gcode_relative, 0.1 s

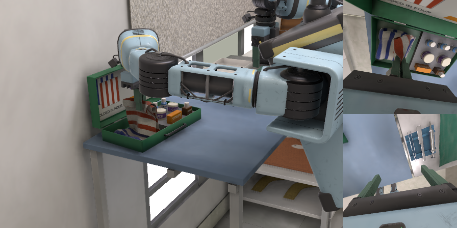R 374 -304 174, 0 -1 -100, -7 -100 1, 110. L 609 105 102, 0 -1 -100, -7 -100 1, 4. Base. Camera -302 1310 668, 51 -78 -37, -84 -54 -4

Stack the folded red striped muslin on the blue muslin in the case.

T2 G91 G1 X0.0 Y8.2 Z-9.9 A0.0 B0.0 C0.0 S6.8
